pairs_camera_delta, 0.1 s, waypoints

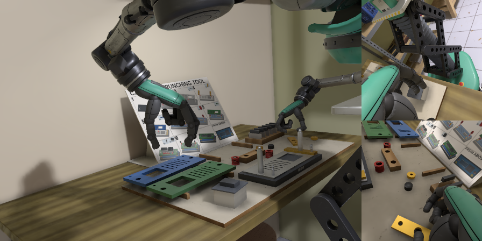R 430 50 1325, 6 97 -25, -100 8 6, 21, tips 16 22 106, 17 72 108, 6 44 74, -10 41 66, -21 39 59. L -19 43 724, 8 98 18, -99 10 -6, 52, tips 15 -13 124, 24 -81 126, 6 -81 125, -10 -40 66, -21 -39 59. Base. Camera 1178, -9 -98 -18

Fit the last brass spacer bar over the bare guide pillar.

R: position x=+3 y=+6 z=+3 rotation rx=+0.7 ry=+2.3 rz=+0.5 grip=-1 thumb thumb_x=+0 thumb_y=+0 thumb_z=+0 index index_x=+0 index_y=+0 index_z=+0 middle middle_x=+0 middle_y=+0 middle_z=+0 ring ring_x=+0 ring_y=+0 ring_z=+0 little little_x=+0 little_y=+0 little_z=+0 | L: position x=+0 y=+0 z=+0 rotation rx=+0.0 ry=+0.4 rz=+0.0 grip=+1 thumb thumb_x=+0 thumb_y=+0 thumb_z=+1 index index_x=+0 index_y=+0 index_z=+0 middle middle_x=+0 middle_y=+0 middle_z=+0 ring ring_x=+0 ring_y=+0 ring_z=+0 little little_x=+0 little_y=+0 little_z=+0 | base forward=+0 left=+0 turn_left=+0.0
